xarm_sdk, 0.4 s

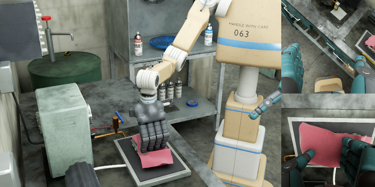R 650 -307 97, 0 -1 -100, 70 71 -1, 78, tips 0 -54 180, 43 50 183, 14 50 183, -14 50 183, -43 50 183. L 595 177 248, 53 -21 -82, -6 -98 21, 156, tips 0 97 180, 43 -93 183, 14 -93 183, -14 -93 183, -43 -93 183. Camera 1656 127 837, -82 -38 -44, -41 91 -2
right.set_servo_cartesian([650.5, -306.8, 97.5, -179.6, 0.2, 135.3])
right.set_gripper_position(424)
right.move_thumb(0.0, -53.7, 180.4)
right.move_index(42.7, 50.1, 183.4)
right.move_middle(14.2, 50.1, 183.4)
right.move_ring(-14.2, 50.1, 183.4)
right.move_little(-42.7, 50.1, 183.4)
left.set_servo_cartesian([595.0, 176.9, 247.8, 165.8, -32.1, 4.2])
left.set_gripper_position(850)
left.move_thumb(0.0, 96.6, 180.2)
left.move_index(42.7, -93.4, 183.4)
left.move_middle(14.2, -93.4, 183.4)
left.move_ring(-14.2, -93.4, 183.4)
left.move_little(-42.7, -93.4, 183.4)

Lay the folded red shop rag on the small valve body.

right.set_servo_cartesian([646.4, -309.9, 93.8, -179.6, 0.1, 135.4])
right.set_gripper_position(558)
right.move_thumb(0.0, -64.1, 179.3)
right.move_index(42.7, 61.6, 182.8)
right.move_middle(14.2, 61.6, 182.8)
right.move_ring(-14.2, 59.7, 182.4)
right.move_little(-42.7, 61.6, 182.8)
left.set_servo_cartesian([594.9, 176.7, 247.9, 165.8, -32.2, 4.1])
